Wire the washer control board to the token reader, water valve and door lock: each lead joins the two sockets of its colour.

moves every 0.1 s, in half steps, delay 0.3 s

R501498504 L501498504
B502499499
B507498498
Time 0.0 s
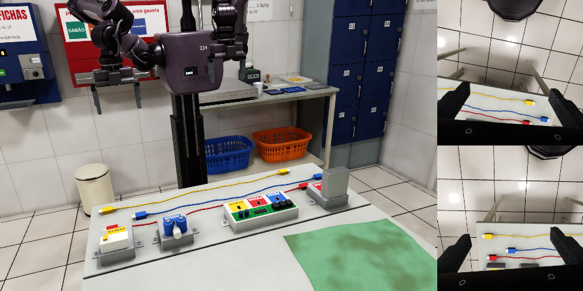C523 R422568480500600500591500541110e384488545 L509558527500600500591500541110e530469608

B514495497
B522492495
B529490493
L501502496 B534489491
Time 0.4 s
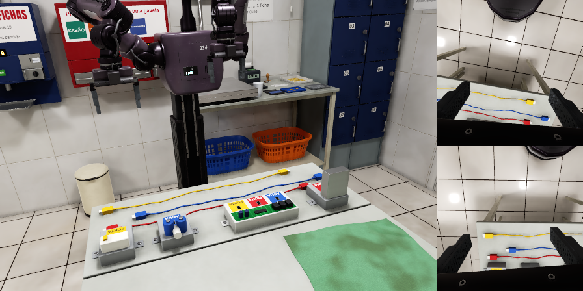C523 R422568479500600500591500541110e384488544 L509557526500600500591500540110e530469606

B539487490
B543485489
B545484488
B547483487
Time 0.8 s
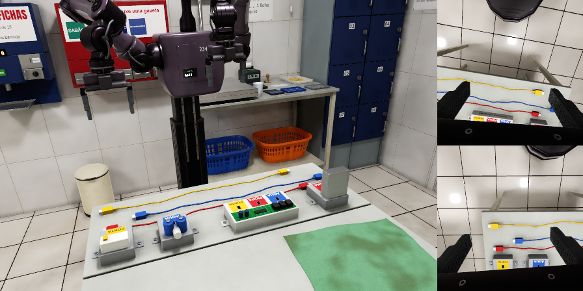C523 R420568465500600500592500538110e384488533 L508558509500600500592500538110e531469592

B548483487
B548483488
R502498502 B546484488
B544485489
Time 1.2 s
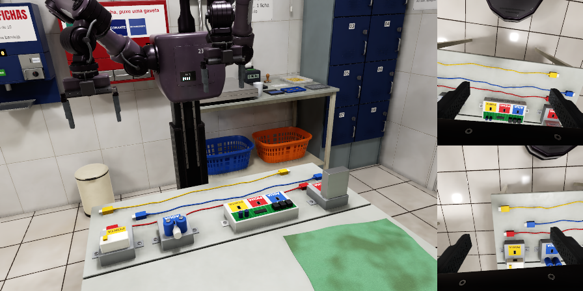C523 R415568445500600500594500535110e382488515 L505558487500600500594500535110e531469569

B541486489
B536487491
B531489492
B525491493
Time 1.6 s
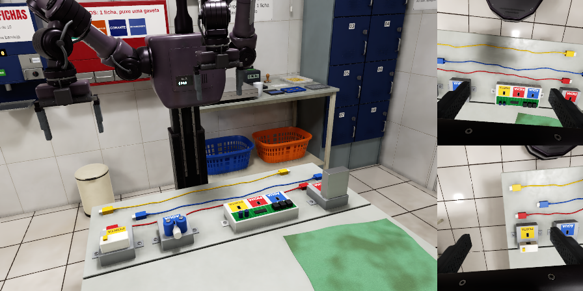C523 R410568425500600500595500531110e379488497 L501558463500600500595500531110e530469544

B519494495
B512496497
B505498499
hold
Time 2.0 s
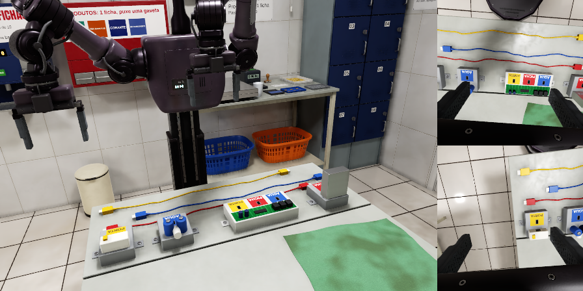C523 R406568413500600500596500529110e377488484 L498558449500600500596500529110e529469528

hold
hold
hold
hold
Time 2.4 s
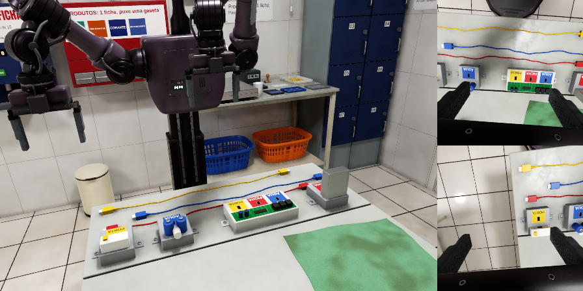C523 R406568411500600500596500529110e376488481 L498558447500600500596500529110e529469524

hold
hold
hold
R500494508498494500500 L504500506
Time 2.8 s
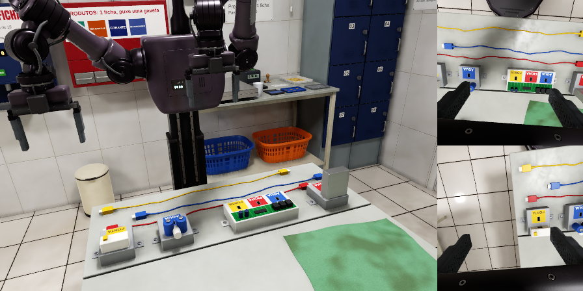C523 R406568411500600500596500529110e377488481 L498558446500600500596500529110e529469524

R498492508496486498500 L506504506500500498500
R495490512492476496500 L510508508500500496500
R491488518488466493500 L514510511500500496500
R491486522484454493500 L517512513500498494500
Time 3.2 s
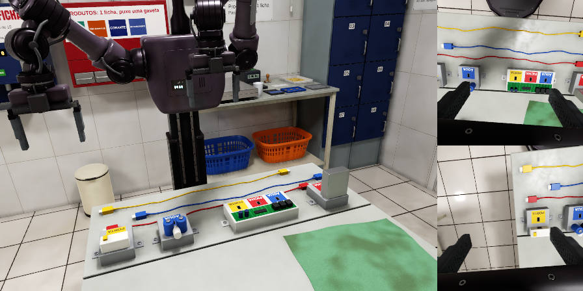C523 R405568411500600499595500532110e376488481 L498558447500600500596500529110e529469524

R495484524480444491500e455512552 L523516515500494494500
R499488524475436489500e453516562 L527520513500490494500
R507492522473432489500 L531522511500488492500
R515500519471432489500 L532522509500486492500
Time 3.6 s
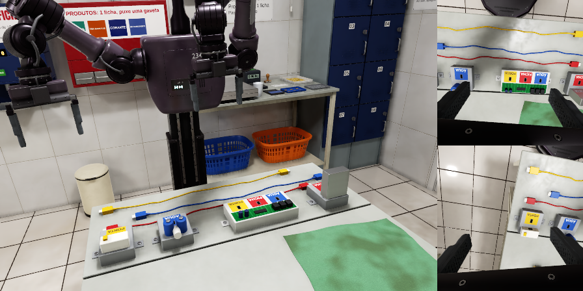C523 R404565415507599490581500559110e368490489 L501561449505600501595495530110e528468524

R521506513469434487500 L532522506500482494500
R530512507469438489500 L532524506498480494500e513508483
R536514504467442488500 L532524506498480494500e523510479
R542516498465446488500e471554517 L534522504496480496500e525512479
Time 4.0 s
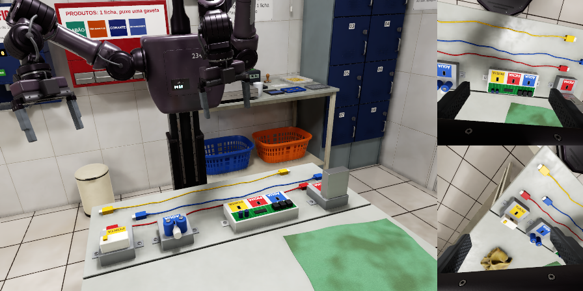C523 R405565419525594477542511590110e356497502 L508566451510600502591490539110e528469524

R546522492463450488500e481542513 L534522506496480496500e527514479
R547532486462452490500 L534520506496478494500e527516475
R547542480460454494500 L534520506498478494500e525518475
R541556474458454500500 L532522504498478494500e521516479
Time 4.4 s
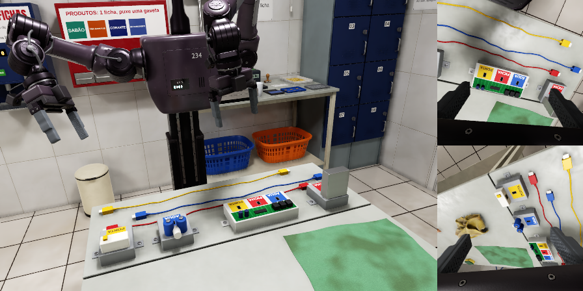C523 R413569418545584469502534594110e348511507 L515571451513599502584488553110e533471521

R535566474460454506460 L532522504496478496460e523516481
R529572475461454516460 L532520506496478496460e529518481
R527572481463452524460 L534520508496478494460e529520479
R522566491468450533500 L534522508496478494500e523518483
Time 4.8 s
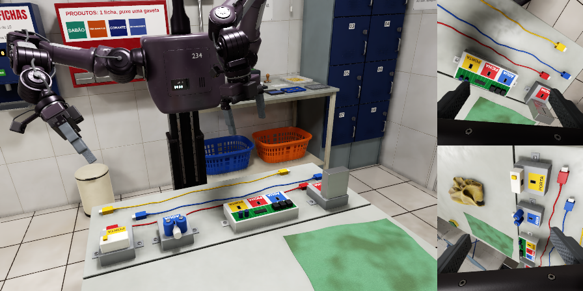C523 R423580413560572465472560575110e346518506 L522576451517598503573486567110e539474516

R516556501470448539500e517640445 L532522508496476496500e523520483
R513542515474444541460e531620447 L532520508496476496460e529524483
R519526523476440543460e539586444 L532520510494478494460e525522485
R523512525478438541460e539544442 L534520510494478494461e525522485
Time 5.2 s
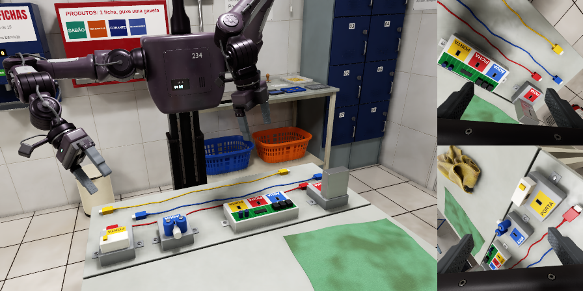C523 R429595408558575468437566540096e346536494 L529581452520598503559485579092e546478513

R521504525482438537461e535508446 L534520510496478496500e529524485
R519498525484442533500e528490451 L534520510496478496500e525522487
R517496525485446529500e526486457 L531520511496478496500e518518491
R513494523487452525500e524480461 L531520512494480496500e522522491
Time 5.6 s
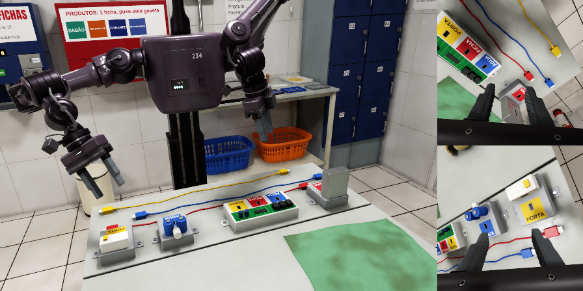C523 R433601412545586478411545494052e353553484 L536586453524597504544486589034e552482511

R513494521491456524500e522466465 L531518512494480496500e530528491
R513494517493458522500e522456465 L531518512494478496500
R511494517493460520500e519454471 L533520514494476498500
R507494516493460520500e519454473 L533518514494478498500
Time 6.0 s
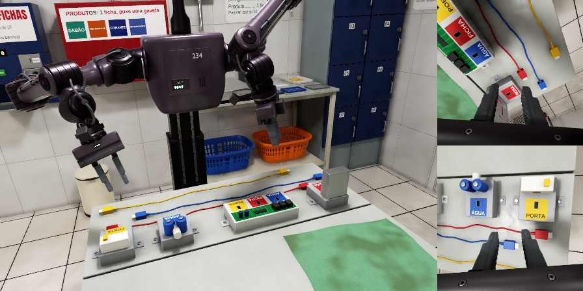C523 R436600417533593484414523454031e358550475 L543591455526596504528488595031e558487510

R507496518493456522500e525450473 L531516515494478498500e508506500
R503498518495452524500e531446471 L529518517496478498500e518516503
R499498516497448528500e537442470 L531516517494478498500
R497500514499442530500e543436470 L531516517494476498500
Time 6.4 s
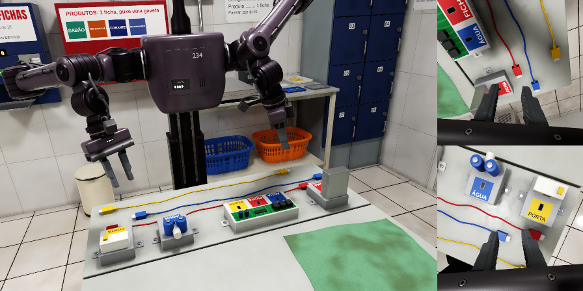C523 R438600420522597488431507428031e362540469 L550595457527596505511492599031e564490510

R491504514498440534500e549434472 L529516519494476496500
R479508511500438536500e557436475 L527518521496478496500
R472512509504438538500e563436477 L527518521496478496500
R470520501506446540500e575438476 L523522519498480492500
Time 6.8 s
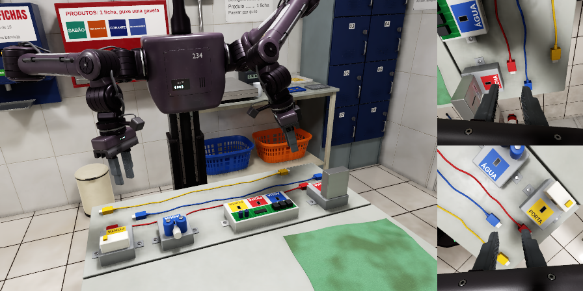C523 R438600423505600492467494406031e369527463 L557599461528596506493496600031e569493512

R470528497504454538500e585442478 L519530515500482490500
R474536491504464536500e591454478 L518538509501486486500
R478542489502474534500e595474474 L514542505501490484500
R484546489499484528500e587500474 L508546500503494482500
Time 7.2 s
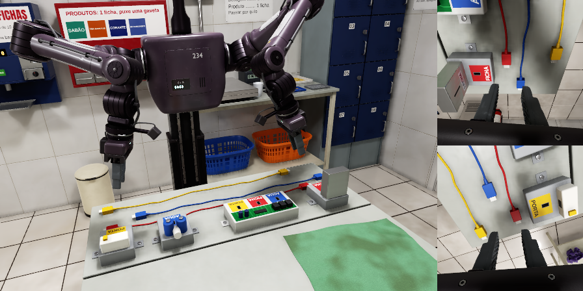C523 R432604423479597491512494401031e382513459 L562604465532594509477498597031e571496512

R492548492495492524500 L504546496505498482500
R496542494495496518500 L502540494505500484500
R500534496495500514500 L500532496503500486500
R502522498496500510500 L500524498502500490500
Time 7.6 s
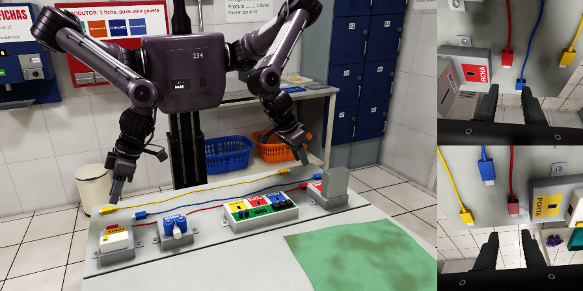C523 R428614421458590487530500405031e401506454 L565614465543589514470500595031e567501503

R502514502 L502514500502500494500
R500506502500500502500 L502506502
hold
hold
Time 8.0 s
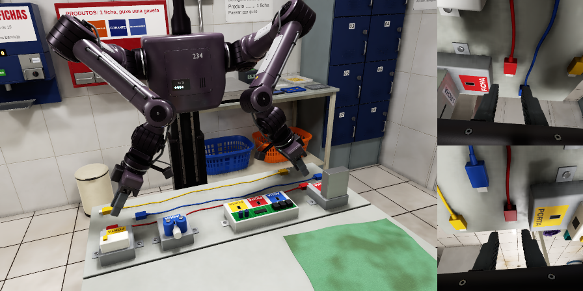C523 R428620419449585484531500405031e412512450 L565621463551585516470500595031e560507494

hold
hold
R500498504
L500496504
R500496504
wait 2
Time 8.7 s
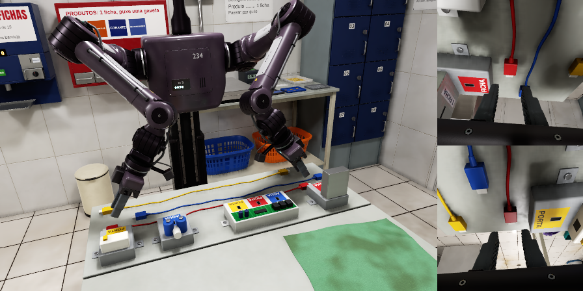C523 R428621419449584484531501405031e413513450 L565621463551584516470500595031e559508493

hold
R496508502498500504500 L500508502500500496500
R494518500496500508500 L502518502502500492500
R490530498493500514500 L506530502505498484500
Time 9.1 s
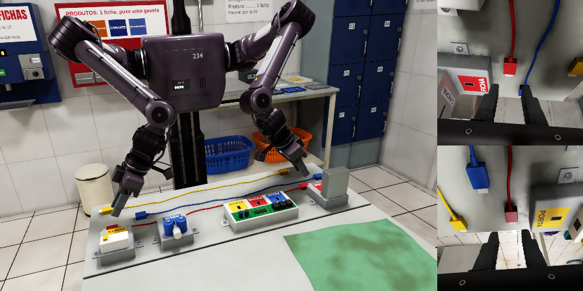C523 R428621419449584484531501405031e413512450 L565621464551584516470500595031e560508493

R486540497493502518500 L506540500505498480500
R486542497495502518500 L504542502505500484500
R490536498495500512500 L504534502503500488500
R496524502 L502522504e489536485
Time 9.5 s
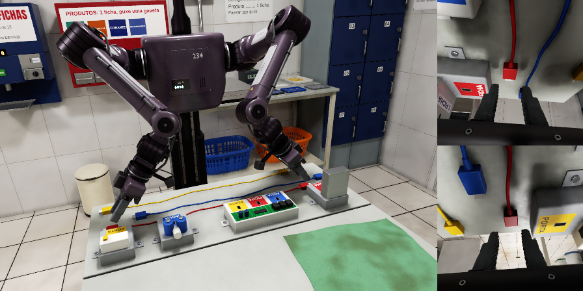C523 R426626419442580481531500405031e417516448 L566626464558579519469500595031e556512489

R500512504498500502500 L500512504500500498500e500524494
hold
hold
R498498502500500500469 L500500502500500500469
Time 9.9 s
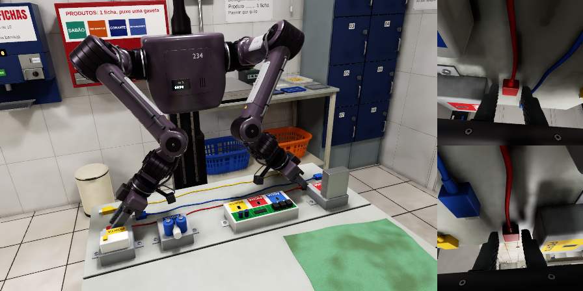C523 R424633418437575480530500405031e425524447 L567633464563574521469500595031e550521484

hold
hold
hold
hold
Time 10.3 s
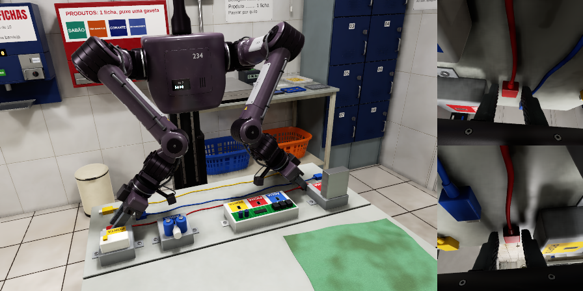C523 R424634418436574479530500405031e425525447 L567634464564574521469500595031e550523484

hold
hold
hold
R502490502502500494500 L498490502498500506500
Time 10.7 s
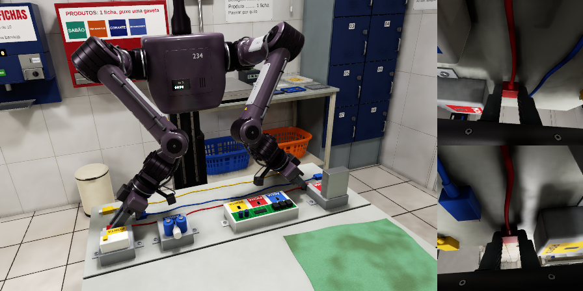C523 R424634418436574479530500405021e425525447 L567634464564574521469500595021e550523483

R506480504503500488500 L496480502495500512500
R512466507507498480500 L496464502493500520500
R518452511511496473500 L494452504491502528500
R527440515514492465500 L496440506488504535500
R539432522516488461500 L498434510488506541500e597450599
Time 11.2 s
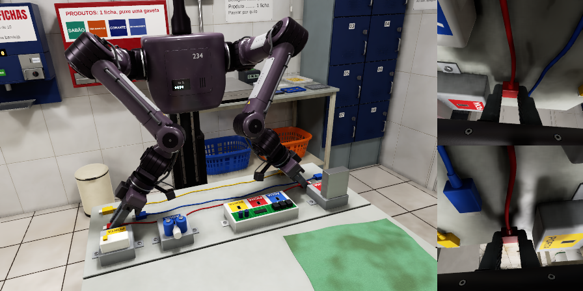C523 R425631418441578481531500405021e422522447 L566631464559579519469500595021e553520485

R549428524520486459500 L501430514488508543500e603472615
R555428527520482459500 L505430516488508543500e592488622
R557430529520482461500 L505430514488508543500e582512624
R561434531520482461500 L505434514490510542500e567528613
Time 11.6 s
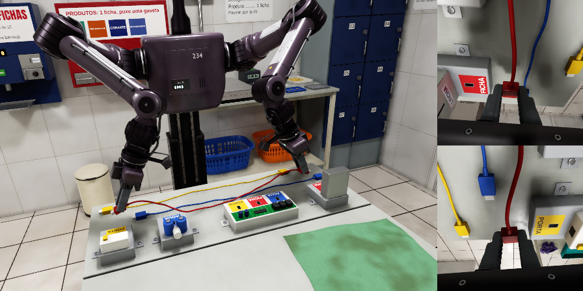C523 R432617422466593487538501407021e403510452 L566617465535593510473500596021e571507502

R573444533522482463500 L505444514490510542500
R586456538522484465500 L503456514490508542500
R604472543524484465500e515508489 L503470512492508540500
R618482546526484467500e533512478 L506480510494508538500
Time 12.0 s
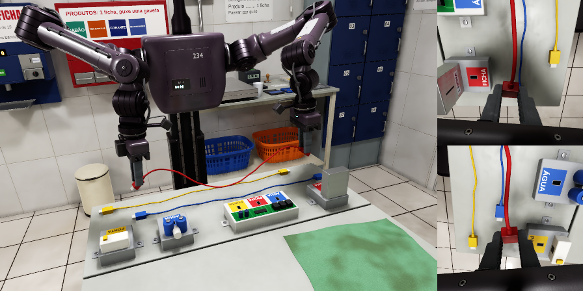C523 R446602428497600499551501414021e387505459 L567603468503600500480501598021e590508530

R626488550525484469500e545522470 L506488510496508538500e515542531
R630490552525486469500e552530466 L505490512496508538500
R628492552525486471500 L503492514494508538500
R626496552523486469500 L502492510494508538500
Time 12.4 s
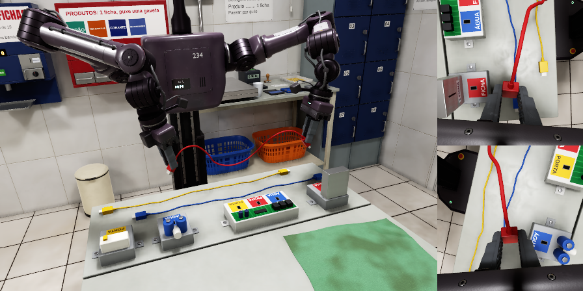C523 R470596437521596519562502422021e389506458 L568596470473596494485502599021e596516547

R616510544523488471500 L504508506496506536500
R605526531523492473500 L506524500496504534500
R589550514521498477500 L506546490497502530500
R572564499517504481500 L509560478497498524500e500528454
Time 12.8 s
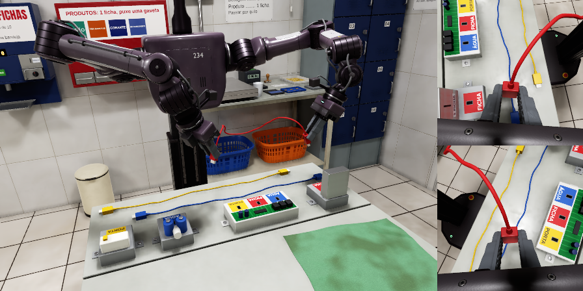C523 R499595449537584539571501430021e401514451 L570595472446584493491502600021e598523552

R555564483513516485500 L510558466497492518500e500528454
R540554468509526488500 L512548459497486512500
R526536455504538494500 L514530453498482506500
R518522449500544498500 L514516449498478502500
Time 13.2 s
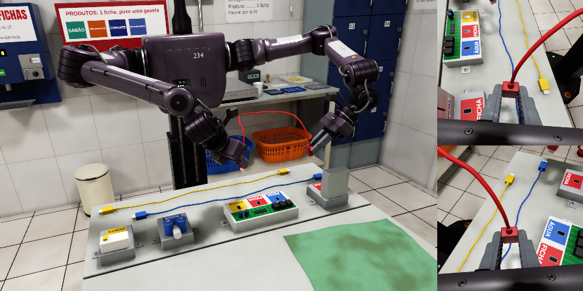C523 R518606450550570551572500430021e413528446 L572607468429570492491502600021e599527546

R514516449500544500500 L514510449498478500500
R512516455500540500500 L514512455500480498500
R510514462500530500500 L512514465500484498500
R505514476500518500500 L505512476500490500500
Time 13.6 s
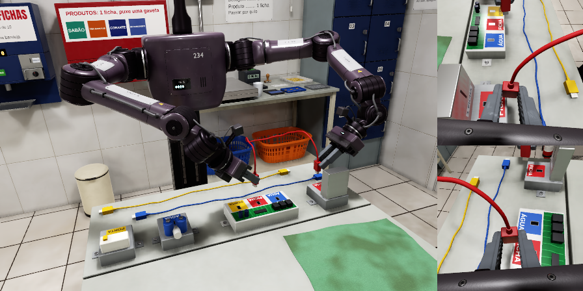C523 R524613440565567537549500413021e412539445 L576613457428566481477503597021e598532540

R500510490498510500500 L500510490500494500500
R498508500 L498506498
hold
hold
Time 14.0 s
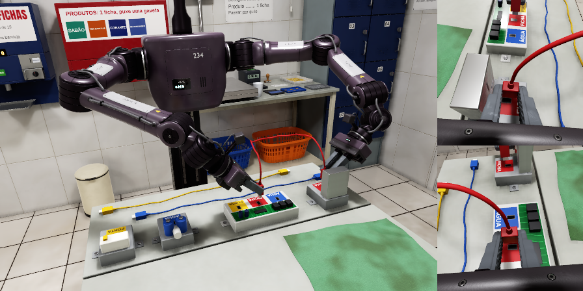C523 R527617432571567523531500405021e410544445 L578617450430566474467502595021e598535537

hold
hold
hold
R496498502 L496498502
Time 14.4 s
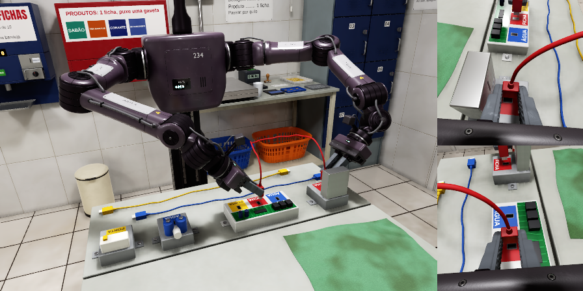C523 R527617433571567522530500405021e410545445 L578617450430567474467503594021e598535537

hold
R496498500 L496496502
hold
hold
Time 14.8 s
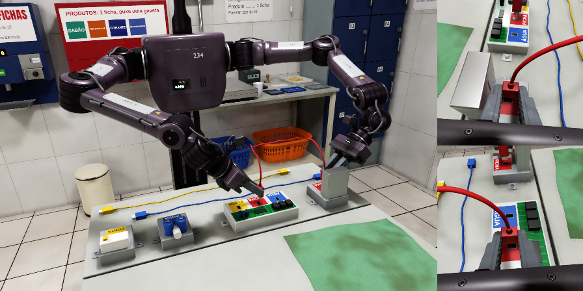C523 R527618433571567522530500405021e410544445 L578617450430567474467503594021e598535537

hold
hold
R494506504502500498500 L500506502
R490514504 L504514502498502500500
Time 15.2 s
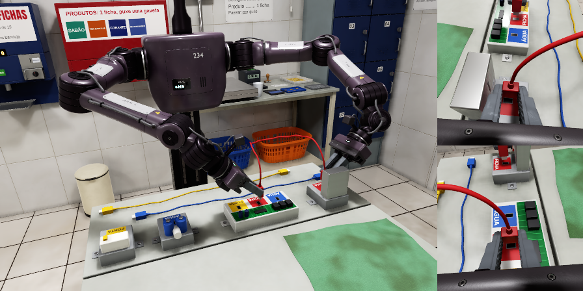C523 R527617432571567522530500405021e410544445 L578617450430567474467503594021e598535537

R492514502 L504514502
R496510500 L500510502
R498508502 L496508502
R498508504 L496506502
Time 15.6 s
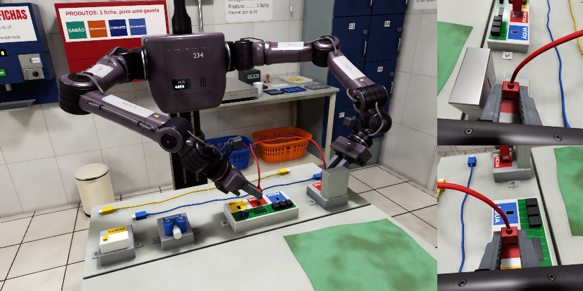C523 R526620432571566523530500405021e409546446 L579619450430566474468503595021e598536536

R496510502 L498508502
R498514502 L498512502
R498522502 L498518502
R498532502 L498526502
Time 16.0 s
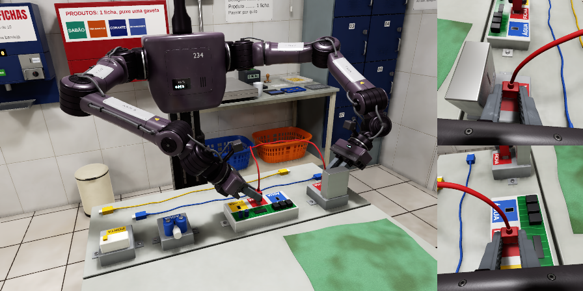C523 R526621432572566523530500405021e410547446 L579621450430566474468504595021e598537535

R498542502 L498532502
R498550502 L496540502
R498552502 L496538502
R498552502500500510500
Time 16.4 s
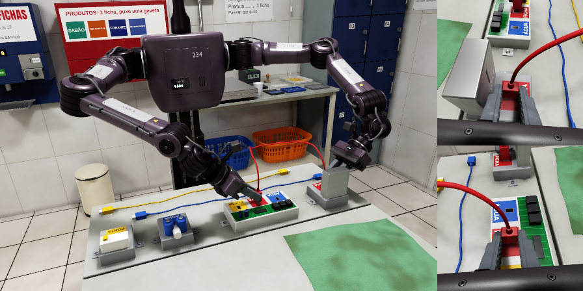C523 R525621432573564523531500405021e410548446 L579623450429565472468505594021e597538534

hold
hold
hold
hold
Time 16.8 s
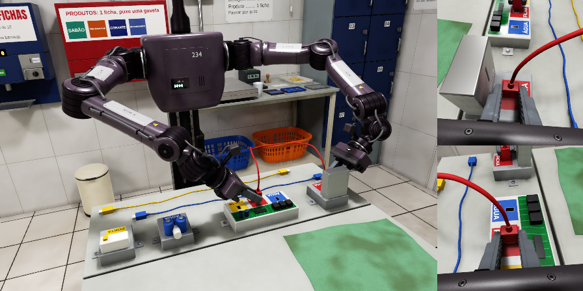C523 R526623432574563524531500405022e411549446 L579624450429564472468505595021e597539532

hold
R498548502 L498536502
R498552502 L498540502
R498554502
hold
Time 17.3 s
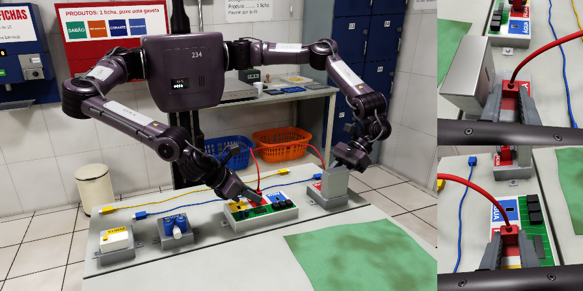C523 R526623432574563524531499405021e411550446 L579624450429564472468505595021e597539532

hold
hold
R496526500 L498524502
R496504500 L498510502
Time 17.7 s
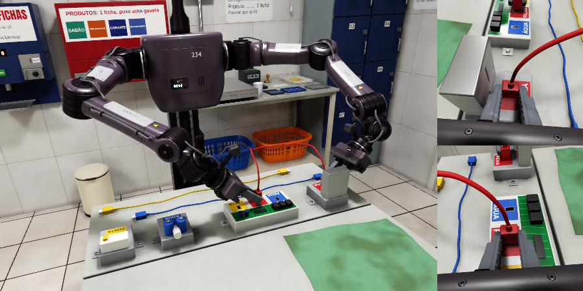C523 R526623433574562524531499405021e411550446 L579624450428564472468505595021e597539532

R496492500 L498500504
R496482502 L498494504
R496474506 L498492504
R496476506
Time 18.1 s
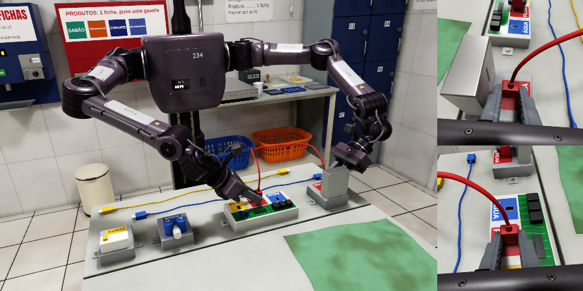C523 R526623432572565524531501405021e411549446 L579624450429565474468503595021e597539533

R496482504
R496488504
hold
R498496504
